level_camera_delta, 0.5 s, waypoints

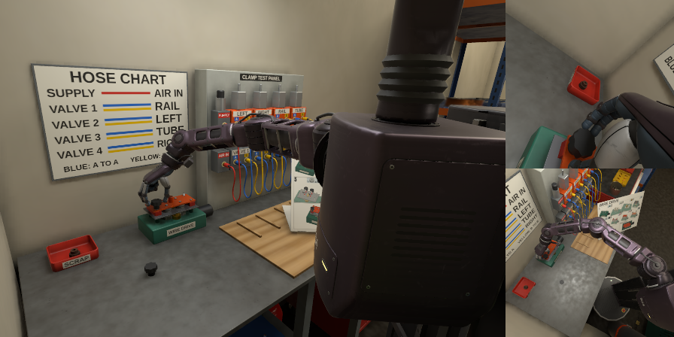R -283 372 810, 1 100 -2, -90 0 -43, 37, tips 13 14 104, 20 64 106, 5 64 105, -8 33 55, -18 33 50. Base. Camera 497, 1 30 95, 100 -4 0

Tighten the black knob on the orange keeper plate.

R499499498499479501501t499500500i500501500r500500500l501501499 B500500500
